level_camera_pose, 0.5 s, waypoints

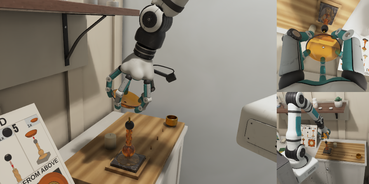R -26 240 674, -29 94 16, -86 -18 -49, 85, tips 0 -51 146, 47 -16 146, 30 41 146, -30 41 146, -47 -16 146. Camera 502, 1 30 95, 100 -4 0
R494560418471594516414482451085t500500500i500500500m500500500r500500500l500500500

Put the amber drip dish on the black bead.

R495564419491599505412494454071t500503500i498501500m498498499r501498500l502500500
